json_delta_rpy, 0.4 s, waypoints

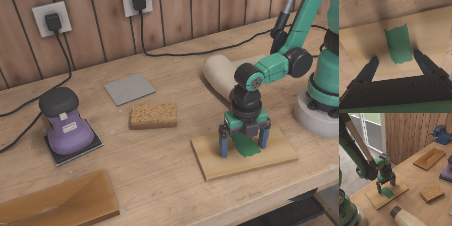R 236 21 24, 0 0 -100, -99 14 0, 76. Camera 534 471 582, -23 -72 -65, -93 36 -8

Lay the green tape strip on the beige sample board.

{"arm": {"position": {"x": -0.8, "y": 0.3, "z": -2.0}}}
